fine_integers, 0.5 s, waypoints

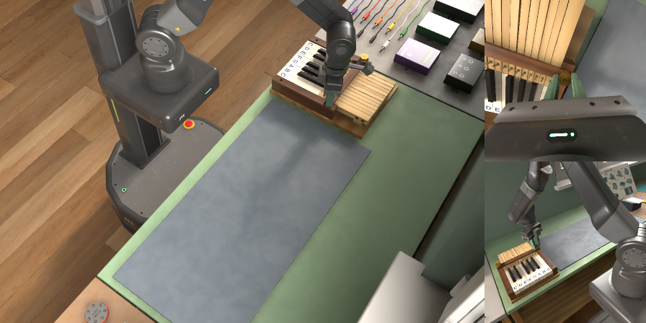R 525 198 90, 0 0 -100, 45 -89 0, 23. Base. Camera 918 -766 1258, -33 45 -83, 81 59 -1
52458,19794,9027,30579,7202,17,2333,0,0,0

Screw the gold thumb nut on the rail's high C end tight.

52471,19804,9047,30152,-8744,-6,33,1,-3,-3
